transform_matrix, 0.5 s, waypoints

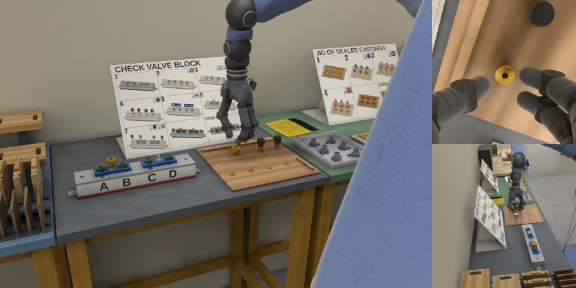R 684 -252 77, 1 -1 -100, -100 5 -1, 30, tips 0 -27 176, 15 26 178, -15 26 178. Camera -52 579 520, 65 -65 -39, -71 -70 0
matrix: -0.054 -0.999 0.007 0.684 -0.999 0.054 -0.010 -0.252 0.010 -0.008 -1.000 0.077; gripper: 0.030; thumb: 0.000 -0.027 0.176; index: 0.015 0.026 0.178; middle: -0.015 0.026 0.178

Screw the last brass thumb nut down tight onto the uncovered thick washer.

matrix: -0.045 -0.999 0.006 0.686 -0.999 0.045 -0.009 -0.252 0.009 -0.006 -1.000 0.040; index: 0.015 0.025 0.178
